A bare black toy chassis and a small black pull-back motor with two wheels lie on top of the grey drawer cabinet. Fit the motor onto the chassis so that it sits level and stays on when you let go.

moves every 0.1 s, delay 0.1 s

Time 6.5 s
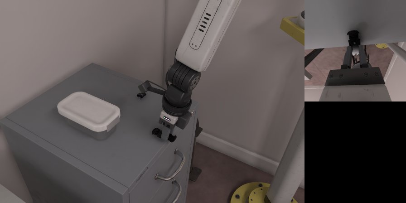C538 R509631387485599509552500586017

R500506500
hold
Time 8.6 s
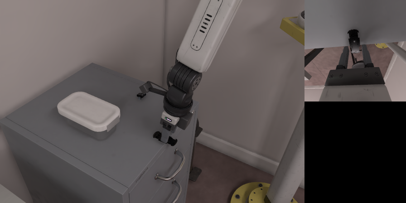C538 R509630389487599508546499589033

R489493525500478494500
R489495526500476494500
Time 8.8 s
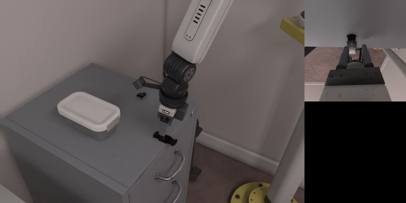C538 R507628392488599506536498593033

R488496527499475494500
R488498527498474494500
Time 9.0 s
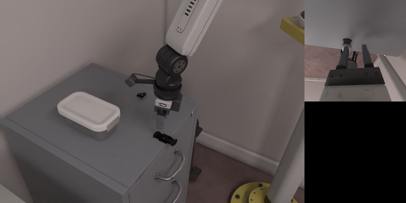C538 R505627398492600505520497598033

R488498528498473494500
R487498530497472494500
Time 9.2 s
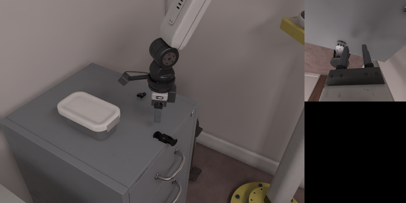C538 R501627405497600502497498600033

R486499532496470494500
R486500533495469495500
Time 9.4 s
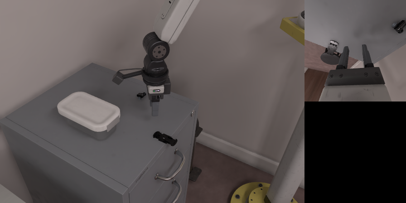C538 R499626409500600500482500598033

R485500533495468495500
R485500534494467495500
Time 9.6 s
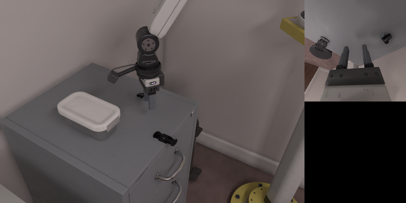C538 R496626418505600496456506590033

R485501534494468496500
R487502531493471497500
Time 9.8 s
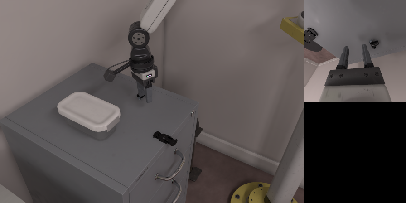C538 R492626425510599493437512577033

R489502525494476498500
R492503518496483498500
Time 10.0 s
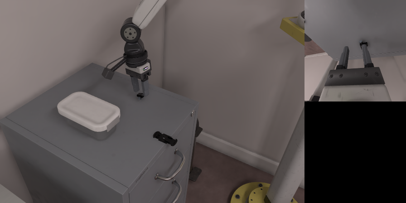C538 R490626430513599492426515566033

R495503511498489499500
R498502505
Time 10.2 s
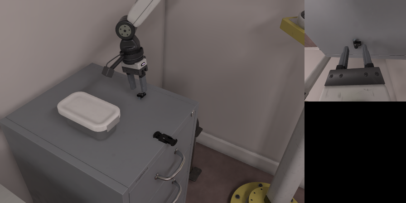C538 R488627435516598490417519553033

hold
R500500500500500500500
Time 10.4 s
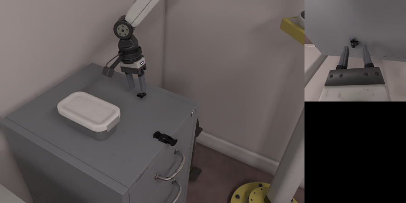C538 R488627435516598490416519551033

hold
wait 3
R503506500500501500500
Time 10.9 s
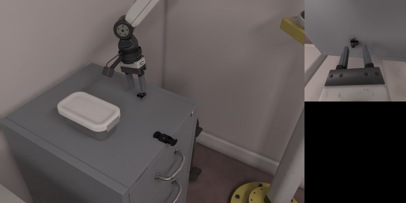C538 R488627435517598490416519551033

R505511499500502500500
R504513499
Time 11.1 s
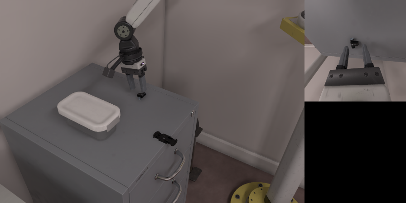C538 R489630435516598490417519552033

R502511499
R501508499
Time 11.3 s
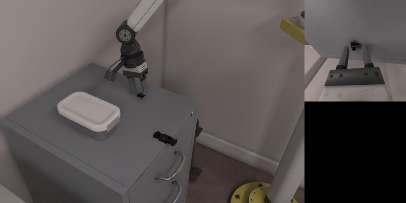C538 R489632435516598490417519552033

R501505499
hold
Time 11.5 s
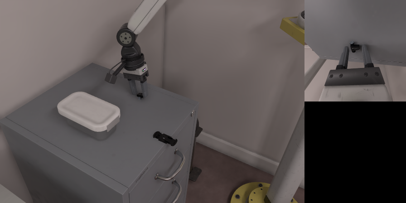C538 R489633435516598490417519552033

hold
R500500500500500500467
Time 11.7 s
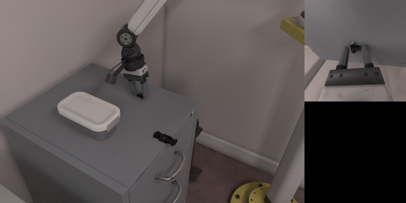C538 R489633435516598490417519552033

hold
hold
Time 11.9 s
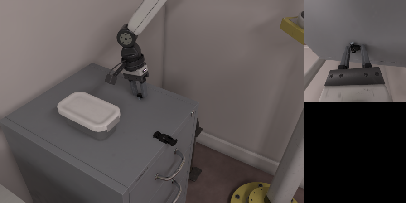C538 R489633435516598490417519552022

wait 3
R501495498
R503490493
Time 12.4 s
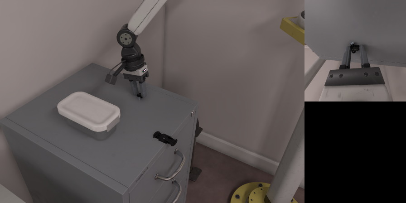C538 R489633435516598490417519552022

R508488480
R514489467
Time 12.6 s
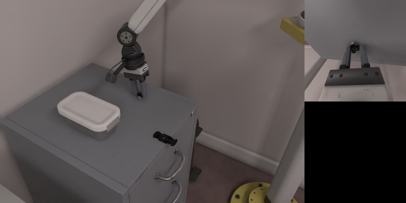C538 R490631434516598490417519552022

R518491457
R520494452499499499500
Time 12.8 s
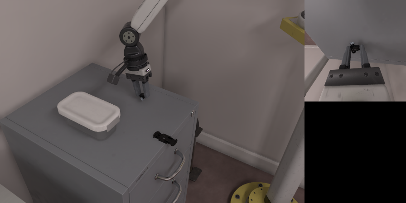C538 R494628425516598490417519552023

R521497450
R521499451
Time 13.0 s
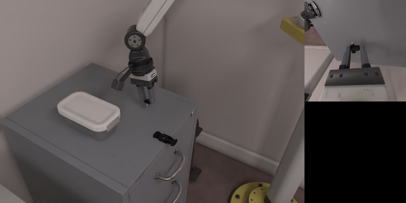C538 R498627415517598490417520551023

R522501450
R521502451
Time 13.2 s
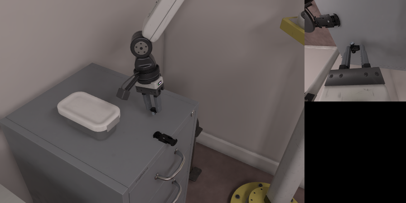C538 R503627405517598490417520551023

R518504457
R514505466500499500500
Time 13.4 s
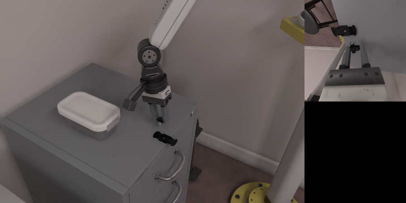C538 R506628397517598490417520551023

R510506478
R505506488
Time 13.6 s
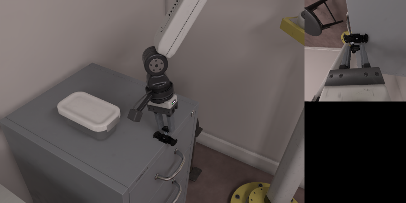C538 R510629388517598490416520551022

R502504495
hold
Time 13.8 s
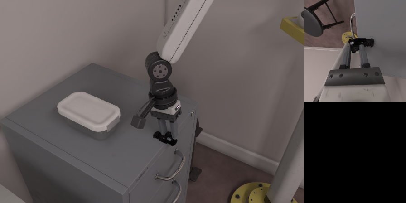C538 R511630386517598490416520551022

hold
hold
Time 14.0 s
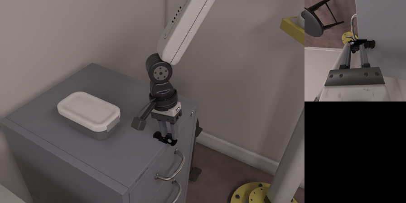C538 R511630386517598490416520551022

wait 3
R500502500
R500504500
R500505500500500501500
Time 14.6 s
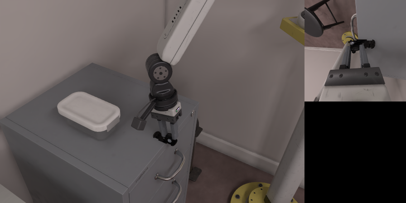C538 R511631386517598490416520551022

R500505500501500502500
R500504500503500505500
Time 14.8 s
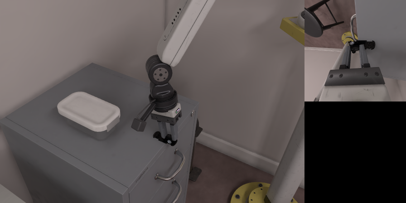C538 R511632386516598490416519551022

R500502500505500509500
R500501500507500511500
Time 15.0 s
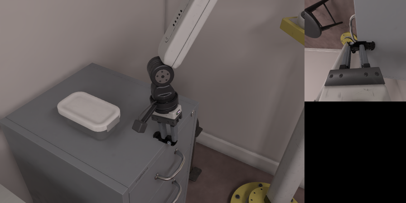C538 R511633386512599492415514551022

R500501500507500511500
R500502499505500508500
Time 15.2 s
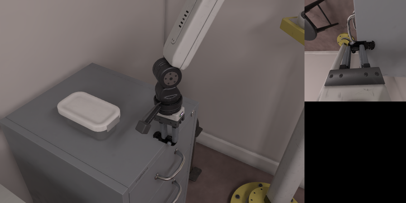C538 R511633386506600496415507551022

R500503499
R500504500501500501500
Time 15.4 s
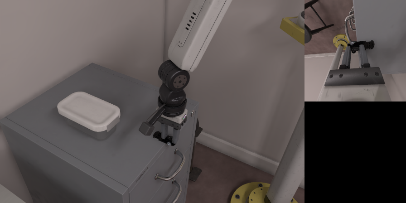C538 R511633386499600500414499552022

hold
hold
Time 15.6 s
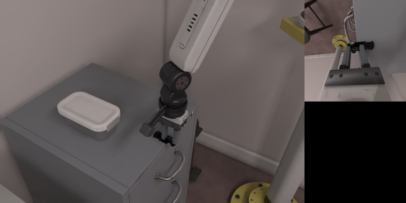C538 R511633386498600501414498552022

hold
R501500501
R501496501
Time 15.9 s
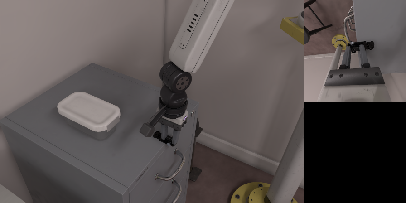C538 R511633386498600501414498552022

R500491500
R499488500
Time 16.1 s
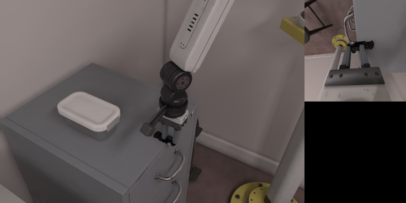C538 R511633386498600501414498552022

R500491500
hold
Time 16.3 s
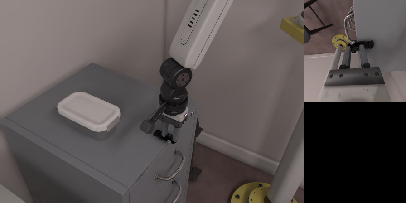C538 R511630386498600501414498552022

hold
hold
